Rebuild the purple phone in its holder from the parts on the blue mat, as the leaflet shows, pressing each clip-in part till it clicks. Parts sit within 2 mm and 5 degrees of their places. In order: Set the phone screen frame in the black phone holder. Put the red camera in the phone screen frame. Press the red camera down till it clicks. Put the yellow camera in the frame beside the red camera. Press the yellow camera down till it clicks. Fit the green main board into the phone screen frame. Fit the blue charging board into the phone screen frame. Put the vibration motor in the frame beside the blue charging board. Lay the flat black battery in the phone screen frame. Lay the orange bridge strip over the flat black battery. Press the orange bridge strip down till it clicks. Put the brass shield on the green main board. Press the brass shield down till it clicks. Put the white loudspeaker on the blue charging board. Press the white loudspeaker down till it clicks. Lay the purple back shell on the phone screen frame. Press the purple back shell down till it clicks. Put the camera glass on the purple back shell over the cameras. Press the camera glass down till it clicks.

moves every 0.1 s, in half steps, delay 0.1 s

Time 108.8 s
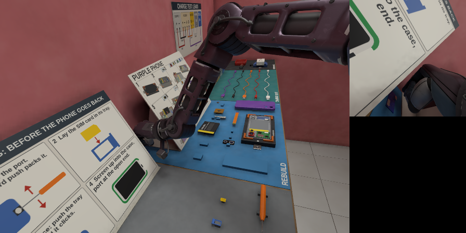C527 R460590386464583542418450529000t518537568i515540604m506537562r491534556l481533550e531509363

hold
R499500498
R490506506
R480514513
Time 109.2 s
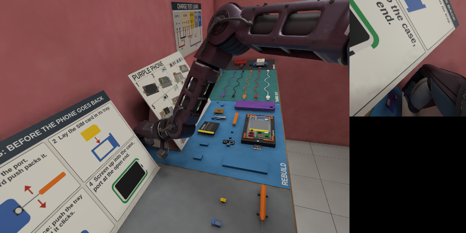C527 R459591386464583542418450529000t518537568i515540604m506537562r491534556l481533550e530509363

R477518516
R482516514
R490514507
R496516501
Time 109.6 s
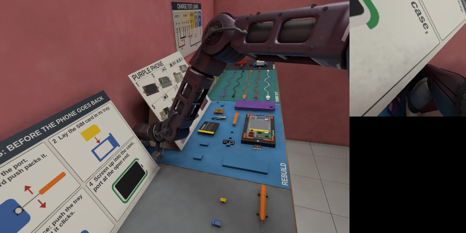C527 R455594389464583542418450529000t518537568i515540604m506537562r491534556l481533550e528513361

R501516498
R503514497
R511508491
R519502485
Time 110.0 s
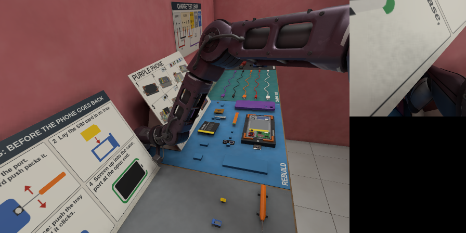C527 R455598389464583542418450529000t518537568i514540604m506537562r491534556l481533550e526515360

R526498480
R526498480i500502501
R526498480i500499500
R524498480i500499500
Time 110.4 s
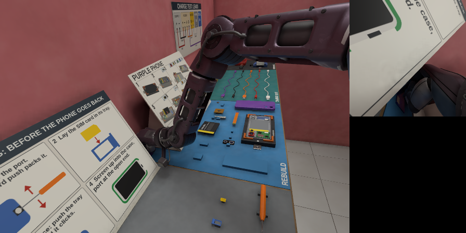C527 R461598386464583542418450529000t518537568i514542605m506537562r491534556l481533550e527513361

R526498480
R526500480
R526500480
R522498481
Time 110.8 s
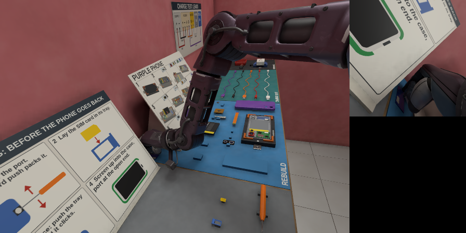C527 R465598382464583542418450529000t518537568i514540605m506537562r491534556l481533550e528512362

R514494487
R504488495
R501480498
R501474498498498499500
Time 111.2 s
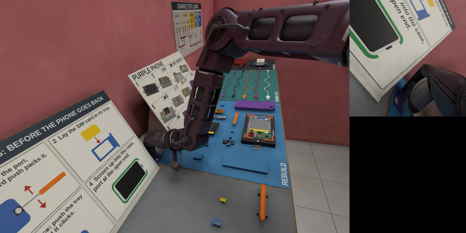C527 R467596381464583542418450529000t518537568i514540605m506537562r491534556l481533550e530510363

R504478495491498493500
R506486493482498484500
R509492490477496479500
R511494489475494476500
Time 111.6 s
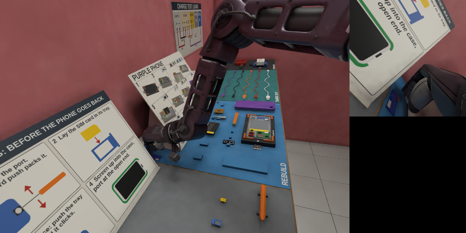C527 R468593380470589535415458532000t518537568i514540605m506537562r491534556l481533550e533506364

R512494487474494476500
R512494487474496476500
R511496489475496476500
R511500489475496476500
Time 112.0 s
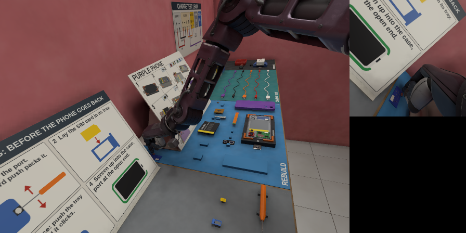C527 R472592377486598515408482534000t518537568i514540605m506537562r491534556l481533550e537498365

R509502490475496476500
R507502491479496479500
R504500493487496488500
R501500496
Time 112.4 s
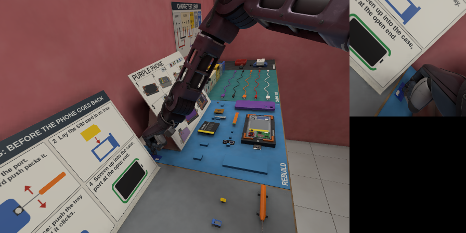C527 R473593375499600501406498533000t518537568i514540605m506537562r491534556l481533550e535495363

R501500498498500499500
hold
hold
Rt500500502i500503501
Rt499500512i498515503
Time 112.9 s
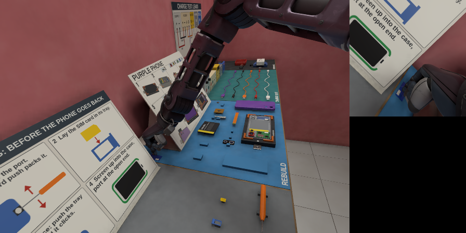C527 R473593375500600500406500533000t518537568i514541605m506537562r491534556l481533550e535495363

Rt498486530i498527503
Rt496462534i499542499l501500500
Rt496456523
Ri500522497
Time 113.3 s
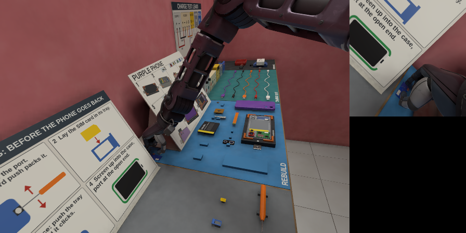C527 R473593375500600500406500533037t514507605i513577607m506537562r491534556l482533550e535495363

Rt499483499i500512497
hold
Rt500497499
Ri500502499
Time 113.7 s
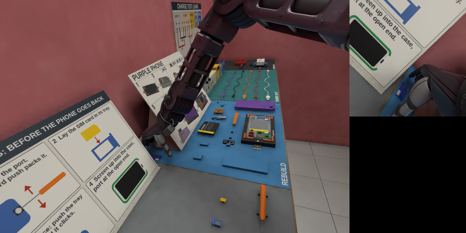C527 R473593375500600500406500533059t513491604i513588604m506537562r491534556l482533550e535495363

R501498496t500508500i500492499
R504498495500502500500t500513496i500488494
R502498492500504500500t500515489i500487491
R500498492500504500500t500513492i500490495
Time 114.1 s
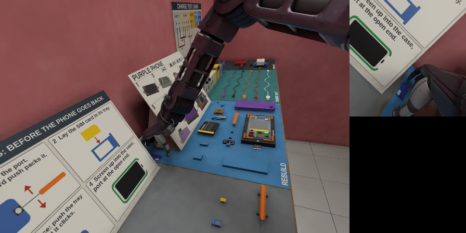C527 R474593374500600500406500534040t513503600i513575600m506537562r491534556l482533550e535495363

R497500495500504500500t501515498i501486499m500500498r500500498l500500498
R494502500500506500500t500501497i500498495m499500500r501500500l501500500
R493502504502506501500t500507498i501493498m500500499r500500499l501500499
R493504504502506499500t499494496i499505495m500500501r500500501l500500501
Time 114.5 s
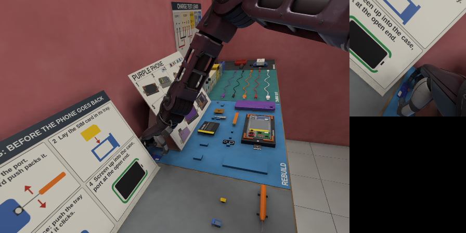C527 R473593375500600500407500537027t513512595i513567595m505537562r492534555l482533550e533495362

R493504502t500503499i500496499m501500500r499500500l500500499
R495506503500504500500t501513497i502487495m500500498r500500498l500500498
R495506503500504500500t500500499i500500498m500500501r500500501l501500500
R497506503500504500500t500493498i499508499r500500501l500500501
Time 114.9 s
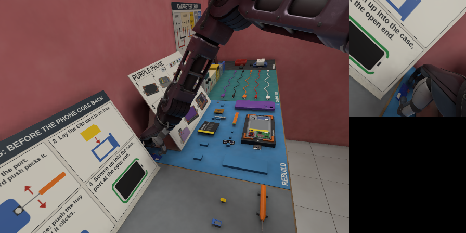C527 R471595376500600500408500540016t513519592i514558592m505537561r492534554l482533549e531496361

R498506501500504500500t499489500
R498504499500504500500
R500504500
R500504500500502500500t500499500
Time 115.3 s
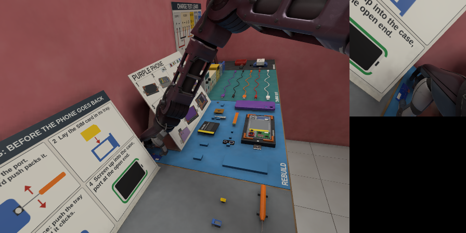C527 R471596376500600500409500542032t512509592i513570592m505537563r491534555l482533550e531497361

hold
hold
hold
R501510498
R500520500
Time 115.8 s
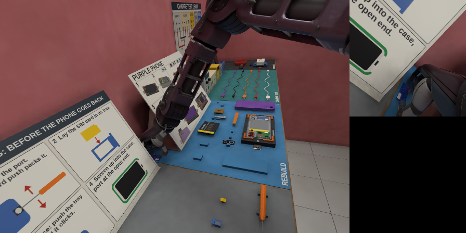C527 R471596376500600500410500543033t513508592i513570592m505537563r491534555l482533550e530497361

R501522498
R501516498
hold
hold
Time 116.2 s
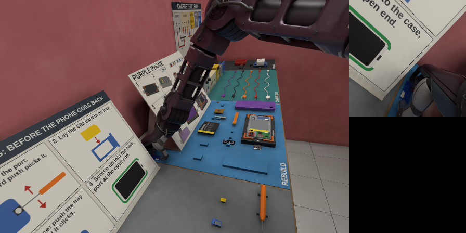C527 R471600376500600500410500543033t513508592i513570592m505537563r491534555l482533550e530501361

R501502498
hold
Rt500499500
Rt501505498i501495499
hold
Rt500504499
Rt500505500i500495500
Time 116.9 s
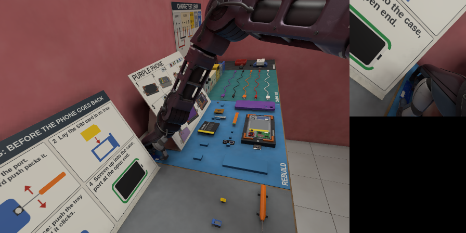C527 R471600376500600500410500543028t513512591i513567591m505537563r491534555l482533550e530501361

Ri500495500
Ri500495500
Rt500501499i500498499m500500499
Rt500503499i501495499m500500497r500500498l501500498
R501496498
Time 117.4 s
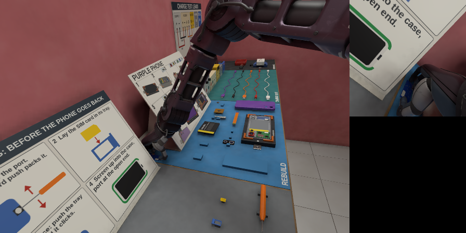C527 R471600376500600500410500543025t513513591i513565591m505537562r491534555l482533550e530501361

R501490498t500504499m500500497r500500497
R501480498m500500497l501500498
R501472498r500500498
R511466491m500500497r500500498l500500498
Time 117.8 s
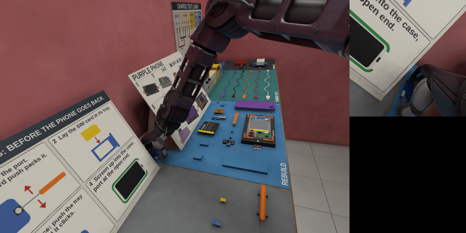C527 R471597376500600500410500543025t513514591i514565592m505537558r492534552l483533547e530498361

R531466478
R553460467m500500497r500500498l500501498
R574454458
R577458463
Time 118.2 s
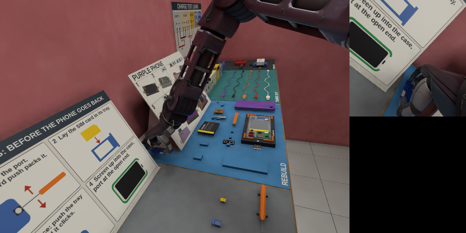C527 R478591372500600500410500543025t513514591i514565592m505537555r492534550l482533545e535492362

R562470480500500500500r500501499l500501499
R540486492
hold
hold
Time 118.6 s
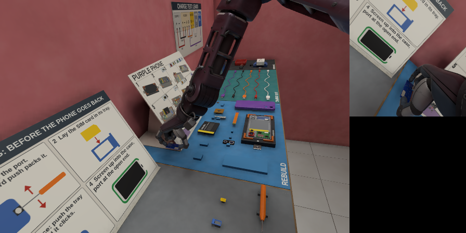C527 R489586368500600500410500543025t513514591i514565592m505537554r492534549l482534544e545484363

Rr500501499
R501498498
hold
B496500500
B488499500
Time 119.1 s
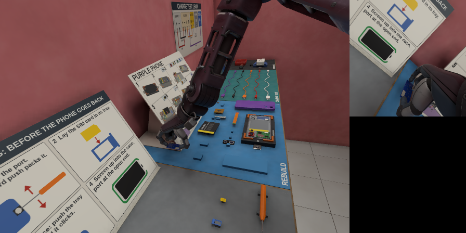C527 R489586368500600500410500543025t513514591i514565592m505537554r492535548l482534544e545484364

B478497500
B470496500
B463496500
B455495500
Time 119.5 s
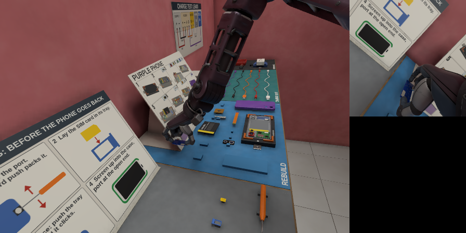C527 R497586375500600500410500543025t513514591i514565592m505537554r492535548l482534544e554484372

B449494500
B444493500
B440493500
B437492500
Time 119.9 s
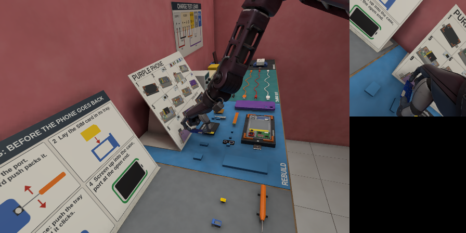C527 R513586391500600500410500543025t513514591i514565592m505537554r492535548l482534544e572484389

B435492500
B434492500
B435493500
B436493500
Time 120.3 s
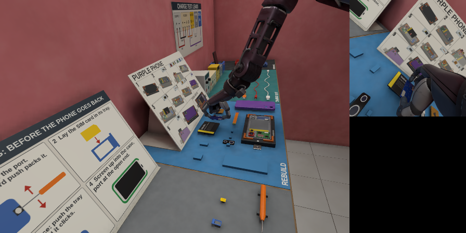C527 R534586411500600500410500543025t513514591i514565592m505537554r492535548l482534544e592484408

B438493500
B442493500
B449494500
B455494500
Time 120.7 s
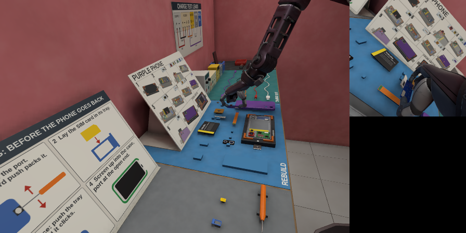C527 R554585429500600500410500543025t513514591i514565592m505537554r492535548l482534544e611484426

B460495501
B468496501
B477498500
B485498499
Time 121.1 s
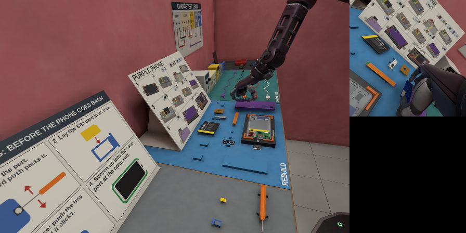C527 R565586440500600500410500543025t513514591i514565592m505537554r492535548l482534544e621484436

hold
hold
hold
hold
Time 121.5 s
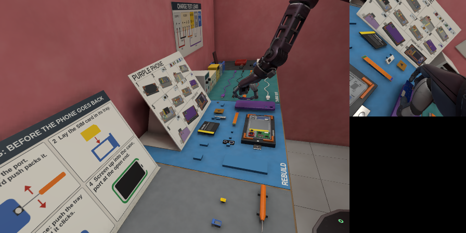C527 R567586442500600500410500543025t513514591i514565592m505537554r492535548l482534544e622484437

hold
hold
hold
hold
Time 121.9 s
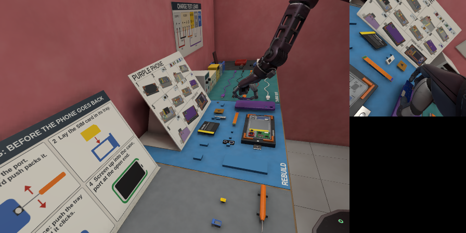C527 R567586442500600500410500543025t513514591i514565592m505537554r492535548l482534544e622484437

R507500475
R514500450500498500500
R522504423
R526508408500496500500
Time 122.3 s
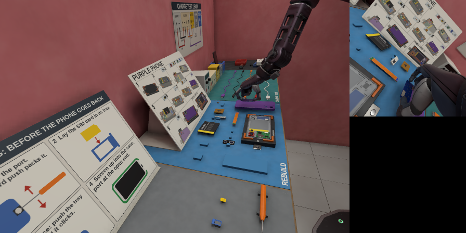C527 R569586434500600500409500542025t513514591i514565592m505537554r492535548l482534544e622484437

R528516402
R526524408500496500500
R519530431
R512532458
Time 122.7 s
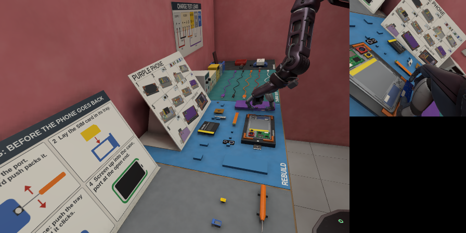C527 R574589418500600500408500540025t513514591i514565592m505537554r492535548l482534544e619488437

R505520481
R502508492
hold
hold
